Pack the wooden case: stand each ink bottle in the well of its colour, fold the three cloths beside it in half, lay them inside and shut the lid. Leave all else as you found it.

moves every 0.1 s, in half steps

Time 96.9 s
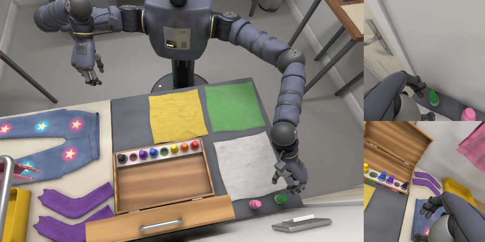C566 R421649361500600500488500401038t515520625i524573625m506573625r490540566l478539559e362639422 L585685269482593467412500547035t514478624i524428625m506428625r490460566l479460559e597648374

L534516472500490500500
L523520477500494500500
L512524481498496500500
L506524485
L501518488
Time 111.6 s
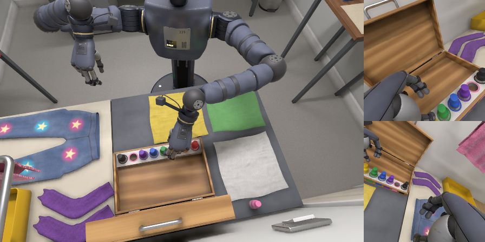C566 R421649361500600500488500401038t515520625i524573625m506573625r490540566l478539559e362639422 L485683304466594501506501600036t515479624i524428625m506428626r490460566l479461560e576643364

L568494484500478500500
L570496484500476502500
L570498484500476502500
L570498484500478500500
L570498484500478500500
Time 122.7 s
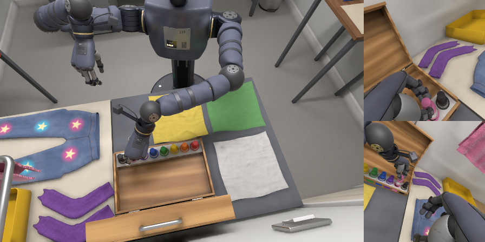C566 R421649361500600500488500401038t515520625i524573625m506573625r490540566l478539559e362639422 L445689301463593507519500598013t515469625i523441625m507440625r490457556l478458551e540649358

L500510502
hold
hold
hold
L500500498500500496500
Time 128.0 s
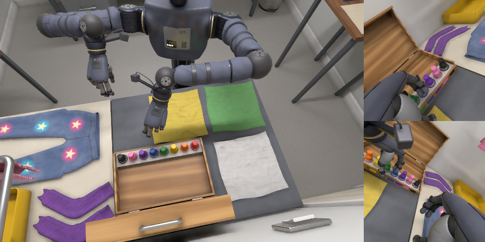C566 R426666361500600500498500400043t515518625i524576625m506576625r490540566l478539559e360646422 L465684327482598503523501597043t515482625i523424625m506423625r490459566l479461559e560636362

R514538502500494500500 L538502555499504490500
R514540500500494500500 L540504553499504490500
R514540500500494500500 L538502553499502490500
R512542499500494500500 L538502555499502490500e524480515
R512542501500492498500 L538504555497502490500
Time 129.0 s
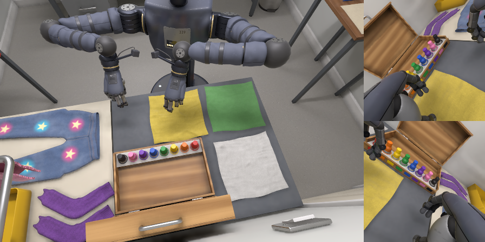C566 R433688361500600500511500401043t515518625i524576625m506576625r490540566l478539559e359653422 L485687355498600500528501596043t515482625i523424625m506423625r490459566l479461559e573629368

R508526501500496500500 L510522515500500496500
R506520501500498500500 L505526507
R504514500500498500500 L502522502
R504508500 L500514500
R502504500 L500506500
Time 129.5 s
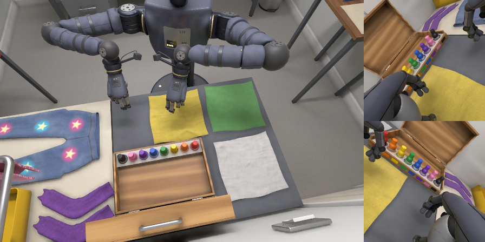C566 R435692361500600500513500401043t515518625i524576625m506576625r490540566l478539559e359655421 L486692357500600500528500596043t515482625i523424625m506423625r490459566l479461559e573631367

hold
L500500500
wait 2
B500500510
B500500527
R502500498 B500500545
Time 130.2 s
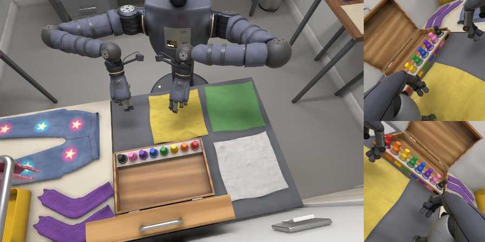C566 R440692358500600500518500402043t515518625i524576625m506576625r490540566l478539559e361655417 L491692357500600500523500597043t515482625i523424625m506423625r490459566l479461559e576631369

L506500499 B500500556
R504500498500498500500 B500500561
B500500557
B500500546
B500500530
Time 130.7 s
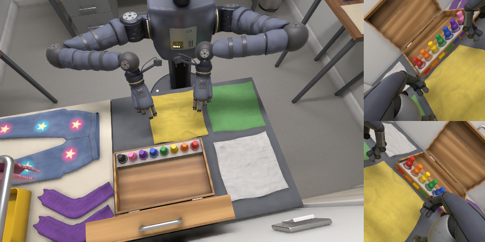C566 R461692350500600500537500407043t515518625i524576625m506576625r490540566l478539559e373655390 L512692358500600500504500600043t515482625i523424625m506423625r490459566l479461559e594631388

R498498502
R496498502500502500500 L496500500
R496500502
hold
hold
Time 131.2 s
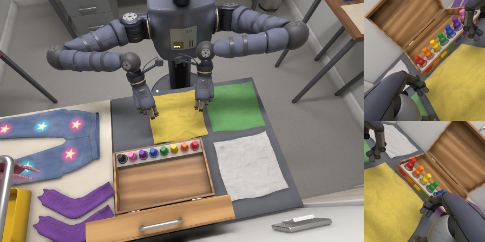C566 R463692349500600500538500407043t515518625i524576625m506576625r490540566l478539559e375655388 L514692358500600500502500600043t515482625i523424625m506423625r490459566l479461559e595631390

hold
R500508500 L500508500
R500516500 L500516500
R500526500 L500526500
R500532500 L502534502
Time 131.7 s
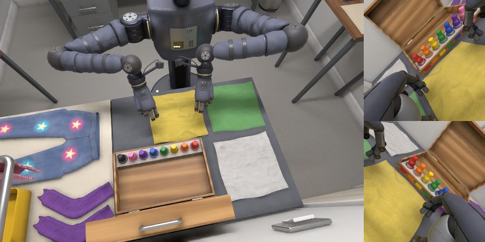C566 R463697349500600500538500407043t515518625i524576625m506576625r490540566l478539559e374657388 L514697358500600500502500600043t515482625i523424625m506423625r490459566l479461559e595633389

R500536500 L502538502
R500538500 L500536500
R502538502 L500536500
R502536502 L500536500
R500534500 L500534502
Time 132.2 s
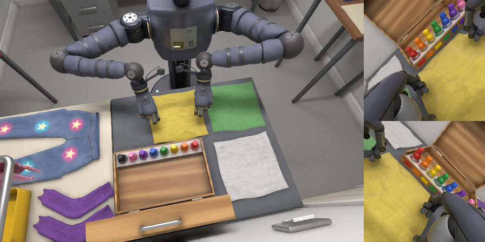C566 R463707349500600500538500407043t515518625i524576625m506576625r490540566l478539559e374661388 L514707358500600500502500600043t515482625i523424625m506423625r490459566l479461559e594639387

R500532500 L502532502e497512494
R500526500 L502526500
R500520500 L500522500
R500516500 L500516500
R500510500 L502510500
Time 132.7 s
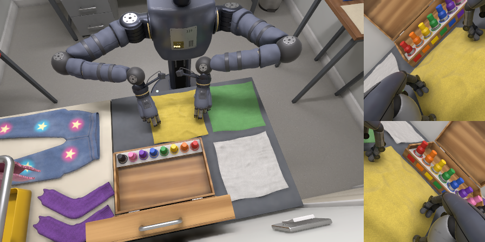C566 R463713349500600500538500407043t515518625i524576625m506576625r490540566l478539559e374664388 L514713359500600500502500600043t515482625i523424625m506423625r490459566l479461559e593643385

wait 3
Lt499500499
hold
L502502500t499500500
Rt501499500
Rm501500500
hold
hold
R500502500 Lt499501500
R500504500m499500500 L502504500
hold
R502504500
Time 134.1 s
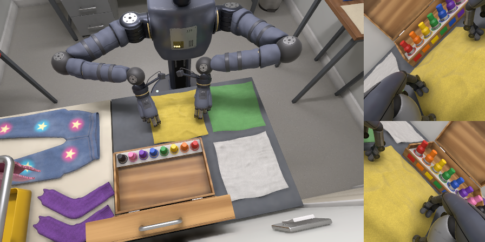C566 R463713349500600500538500407044t515517624i524576625m506576625r490540566l478539559e374664389 L514713359500600500502500600043t515482624i523424625m506423625r490459566l479461559e594643385

Lm500500501
Lt499502501
Rt500504500i500496500m500496500 Lt499497500i500503500m500504500
Rt500505500 Lt500496500i500504500m500505500
Ri500496500m500496500 L500506500t500495500i500504500m500505500
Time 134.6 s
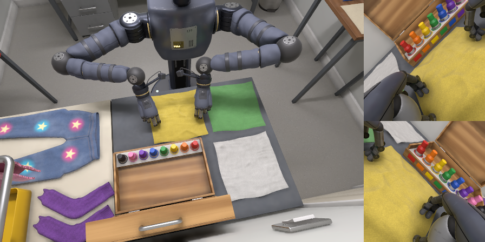C566 R463713349500600500538500408041t514518624i524573625m506574625r490540566l478539559e374664388 L514713359500600500502500600040t516482625i523427625m507425625r490459566l479461559e594643385

Rt501505500i500496500m500495500 Li500504500m500505500
Rt501505500i500496500m500496500 Lt499495500i500504500m500505500
Rt501506500i500496500m500495500 Lt500494500i500504501m500506500
Ri500496500m500495500 Lt500493499i500504500
Rt501502499i500496500m500495500 Lt500498499i500505500m500506499
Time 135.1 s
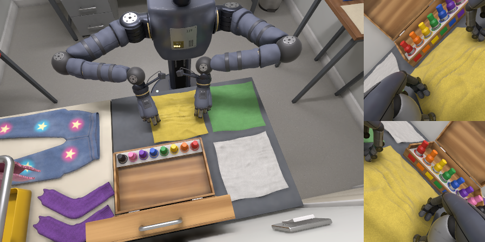C566 R463713350500600500538500408033t514519625i524567625m506567625r490540566l478539559e374664388 L514713359500600499502501600032t515478625i523433626m507429626r490459566l479461559e594643385

Ri500496500m500495500 Li500506499m500501499
Ri500496500m500495500 Li500505500
Ri500495500m500495500 Li500505500
Rt500501500i500495500m500495500 Li500505500
Ri500495500m500494500 Lt500499500i500502499
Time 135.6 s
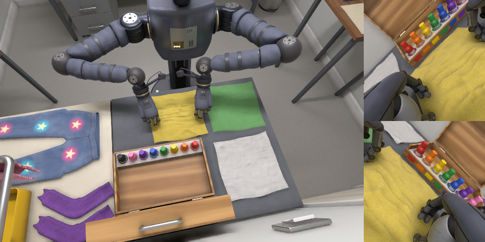C566 R463713349500600500538500408027t515520624i524561625m506562626r490540566l478539559e374664388 L515713358500600499502501600030t515479624i524437626m507430625r490459566l479461559e594643385

Ri500495500m500499499 Lt500493499i499504498m500503499r500500499
Ri500495500 Lt501488498i499507498m499506499r500500497l500500497
Ri500495500 Lt501485497i499509498m499507498
Ri500494499 Lr500500497l501500497
Rt500505500i499496499m500499500 Lt500491498i499505499m500504499r500500497l501499498
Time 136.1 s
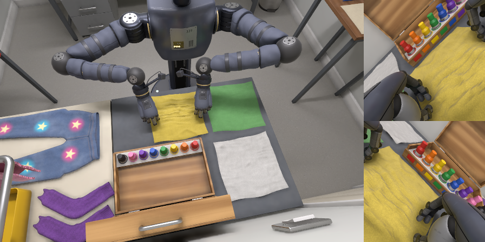C566 R463713349500600499538499407023t515521624i525556626m506561625r490540566l478539559e374664388 L514713358500600499502501600009t516465621i523444624m506437623r490460563l479460556e594643385

Rt501511499i498494498m500496499r500500498l501500498 Li499505499m500503500l501499498
Rt501516497i498492497m500493498r500500497 Lt500497500i499505499m500503500r500500497l500500498
Rt501515497i498491497m500493498l501501497 Lt500497500i500505499m500503500l500500498
Ri499493498m500494499r500500497 Lt500496500i500505499m500503500r500499497l500500498
Rt500505499i499495499m500496499r500500497l500500498 Li500506499m500503500r500499497l500499498
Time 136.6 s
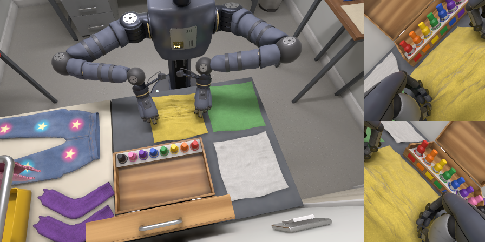C566 R463713349500600500538500407000t516537622i523548624m506554623r490540562l479540556e374664388 L514713358500600499502501600002t516461621i523447624m506441623r490459559l479460553e594643385

Rt500504499i499495499m500496499l500500498 Lt500495499m500503500l500499498
Rt500505499i499495499m500496499r500500497l500500498 Li499507498m500503499r500499498
Ri499495499l500501498 Lt500494498m500503499l500499499
Rt501506499i499494498m500497500r500501497l500501498 Li498507498r500499499
Rt500498502i501500500m500501503r500500507l500499506 Lt500493498r500499499
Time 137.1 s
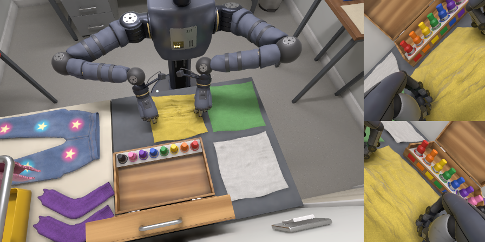C566 R463713349500600500538500407000t515538622i523546624m506549622r490541558l479541553e374664388 L514713358500600499502501600000t516461622i524449625m506446622r490458556l478458551e594643385

Rt500500502m500500503 Lm500501500
Rm500499502 Lt501493498i498507497
Rt500502501m500498501 Lm500502500
R500500500t500503501 L502502502i499507498
R500496500t500504500 L502496502
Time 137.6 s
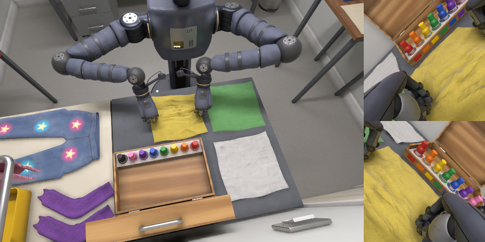C566 R463713349500600500538500407000t515538625i524547625m506548626r490540566l478539560e374664388 L515713359500600500502500600000t515460622i524450625m506447623r490457556l478458551e594643385

R500490500t500506500 L500490500t501493498i498508498
R500484500t500508499 L500486500t501492498m500502500
R500480500 L500482500i498507497
R500480500i499499500m500498499 L500480502t502491497i498508497m500503499
R500486500t501510496i498496498m500494497r500500499l501500499 L500486500m500503499
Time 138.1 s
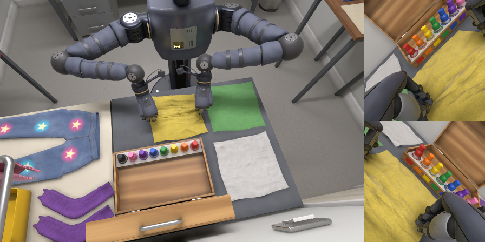C566 R463708349500600500538500407000t515541626i524548625m506549626r490540566l478539560e374663388 L515709359500600500502500600000t514458622i523453625m506447623r490457556l478458551e594641386

Rt500502499i499502501m500501499
R500500500t500502499
R500500500t500505499i499500500m499500499 Lm500503499
Rt500504499i500499499
Rr500500499
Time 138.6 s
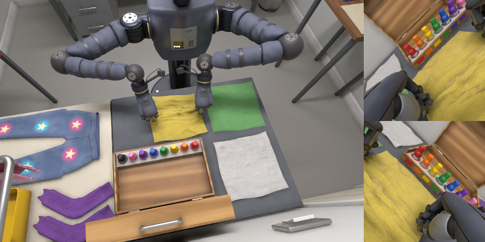C566 R463708349500600500538500407000t515542625i524550625m506551626r490540565l479539559e374662388 L515708359500600500502500600000t514458622i523453625m506448623r490457556l478458551e594641386

hold
Rt501504499l500500499
Rm500498499
Rm500499499r500500499
R502502502t500494501i501507502m501508501
R503502504t500481501i503523502m501521501r500500501l500500501
R504502502t500469500i500535500m501531500r500500502l500500502
Rt500468499i499529499m499530499
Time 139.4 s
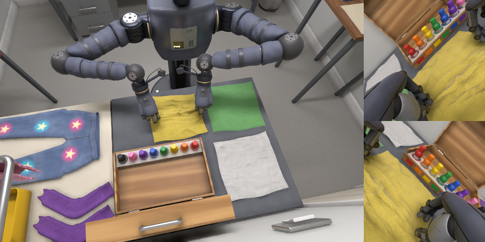C566 R464708350500600500538500408030t515526626i526571627m507570627r491540565l479539559e374663388 L515708359500600500502500600000t514458622i523453625m506448623r490457556l478458551e594641386

Rt500479498i497517498
Rm499508499
hold
R500502500
R500506500
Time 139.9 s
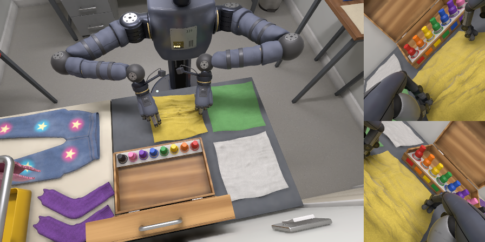C566 R464709350500600500538500408068t515505624i523588625m506588625r491540566l479539560e374663388 L515708359500600500502500600000t514458622i523453625m506448623r490457556l478458551e594641386

R500512502
R500514502
R500514500
R500512500
R500510500
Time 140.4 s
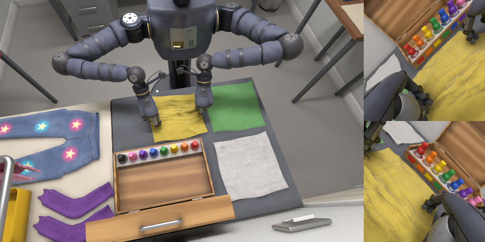C566 R464712350500600500538500407068t515505624i523588625m506588625r491540566l479539560e374664388 L515708359500600500502500600000t514458622i523453625m506448623r490457556l478458551e594641386

R500508500
R500506500
hold
hold
Rt500507500i500495500m500495500
hold
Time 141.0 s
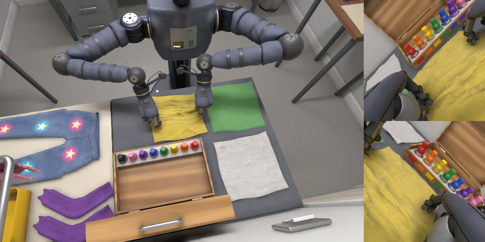C566 R464713350500600500538500407065t515507624i523586625m506588625r491540566l479539560e374665388 L515708359500600500502500600000t514458622i523453625m506448623r490457556l478458551e594641386

Ri500495500
Rt500506500i500495500m500495500
Ri500495500
Rt500505500i500495500m500495500
Rt500505500i500495500m500495500
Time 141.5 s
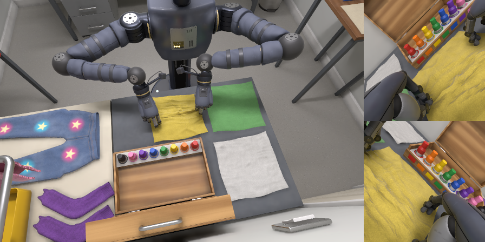C566 R464713350500600500538500407055t515511624i523579626m506584625r491540566l479539560e374665388 L515708359500600500502500600000t514458622i523453625m506448623r490457556l478458551e594641386

Rt500505500i500495500
Rt500505500i500495500m500495500
Rt500505500i500495500m500495500
Rt500505500i500494500m500495500
Rt500505500i500494500m500495500
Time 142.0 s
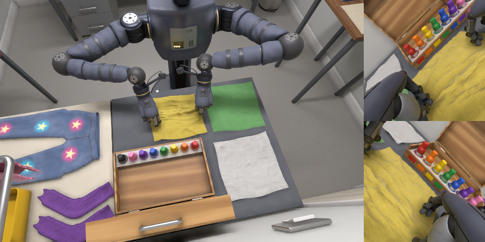C566 R464713350500600500538500407047t515514624i524574626m506578625r491540566l479539560e374665388 L515708359500600500502500600000t514458622i523453625m506448623r490457556l478458551e594641386

Rt500499500i500494500m500495500
Rt500499500i500493499m500495500
Ri500492499m500495500
Ri500492499m500495500
Rm500495500
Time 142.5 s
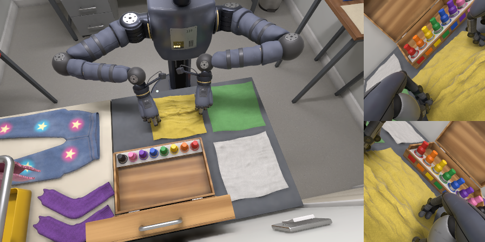C566 R464713349500600500538500407039t515515624i524566625m506572625r491540566l479539560e374665388 L515708359500600500502500600000t514458622i523453625m506448623r490457556l478458551e594641386

Ri500495500m500495500
Ri500496500m500495500
Ri500496500m500499500
Ri500495500
hold
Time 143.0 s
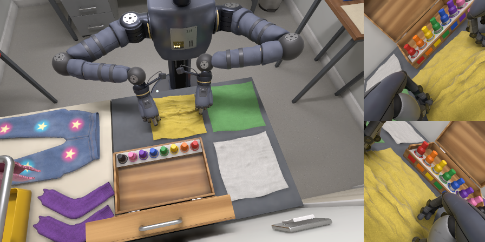C566 R464713349500600499538499407036t515514624i524559625m506571626r491540566l479539560e374665388 L515708359500600500502500600000t514458622i523453625m506448623r490457556l478458551e594641386

Ri500495500
Ri500495500
Ri500495500
Ri500494500
Ri500494499
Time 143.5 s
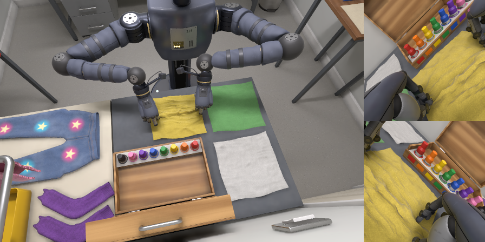C566 R464713349500600499538499407033t515514624i525554626m506570626r491540566l479539560e374665388 L515708359500600500502500600000t514458622i523453625m506448623r490457556l478458551e594641386

Rt500504500i499497499m500499500
Rt500510499i498496498m500496499r500500499l500500499
Rt501513498i498496498m500494498r500500497l500500497
Rt501511499l501500497
Rt501509499i500497499m500496499r500500497
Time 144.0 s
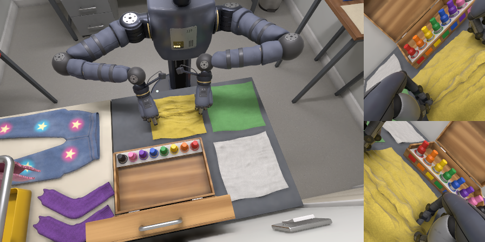C566 R464713350500600500538500407018t515523623i523548624m506565624r491540563l479539557e374665388 L515708359500600500502500600000t514458622i523453625m506448623r490457556l478458551e594641386

Rm500498500r499500497l501501498
Rt500506499i500497500m500498500l500500498
Rt500505499m500498500r500500497l500500498
Rt501510498i499495498m500496499r500501497l500500498
R500500498t501516496i497492496m500492498l500501498
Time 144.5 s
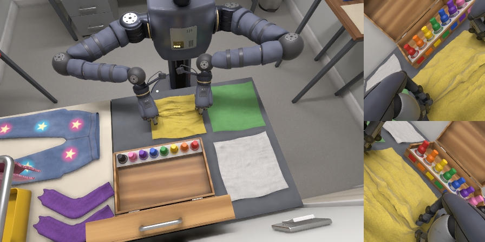C566 R464713350500600500538500407008t515529623i523544623m506560623r490541559l479540554e374665388 L515708359500600500502500600000t514458622i523453625m506448623r490457556l478458551e594641386

R500498498t501516496r500501498l500501498
Rt501514496m500494498r500501498l500501498
Rt502515496i498492497m500496499
Rr500501499l500501499
Rt502515496m499497500r499501499
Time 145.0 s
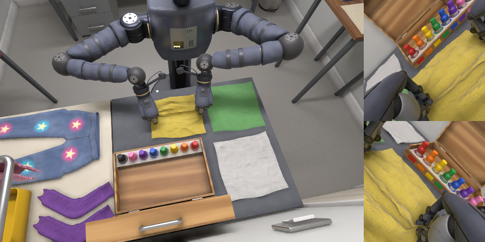C566 R464713350500600500538500407003t515532623i523546624m506554622r490542557l478542551e374665388 L515708359500600500502500600000t514458622i523453625m506448623r490457556l478458551e594641386

Rt502516495m499496499
Rr500501499
Rm500496499
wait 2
R500494500t501517495 L500494500
R500488502 L500488502
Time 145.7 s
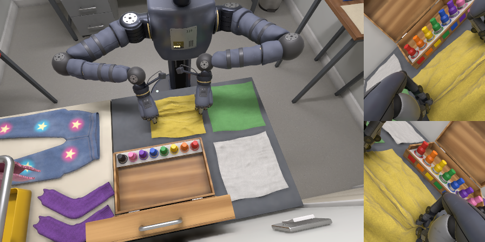C566 R464712350500600500538500407002t515533623i523547625m506552623r490543556l478542551e374664388 L515708359500600500502500600000t514458622i523453625m506448623r490457556l478458551e594640386

R500478502 L500480502
R500470500m500496498 L500474504
R500466500 L500470504
R502464502t501517494 L500470504
R500462504 L499468506
